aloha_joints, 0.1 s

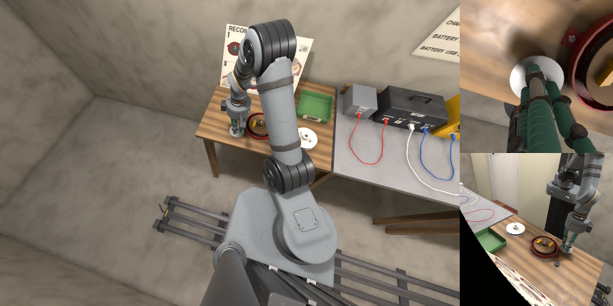R joints -33 -5 39 115 -8 31 -39, 461 291 838, -1 -1 -100, 94 -35 0, 24. Torso joints 749. Base. Camera -1 188 1561, 41 12 -90, 29 -96 0
[-0.574, -0.081, 0.678, 2.008, -0.146, 0.538, -0.689, 0.19, 0.749, 0.000, 0.000, 0.000]

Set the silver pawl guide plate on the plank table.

[-0.576, -0.075, 0.732, 2.014, -0.116, 0.463, -0.648, 0.00, 0.749, 0.000, 0.000, 0.000]
